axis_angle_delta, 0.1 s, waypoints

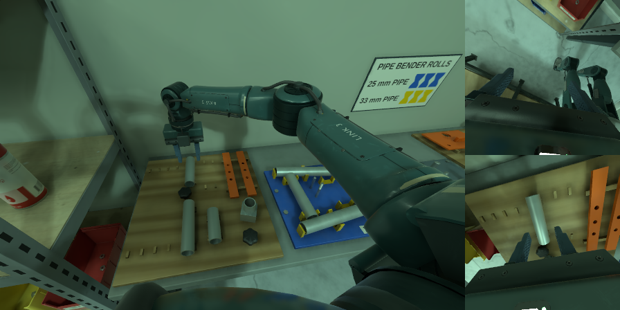R 584 -87 96, -1 0 -100, -25 -97 0, 48. L 201 421 175, 0 0 -100, 8 -100 0, 110. Base. Head -24 40. Camera 107 -34 490, 70 -31 -64, -41 -91 0

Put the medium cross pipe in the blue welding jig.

right position: 0.5 0.4 -0.3; rotation: -0.14 -0.99 0.07 0.6
left position: 0.0 0.0 0.0
base: 0.0 0.0 0.0
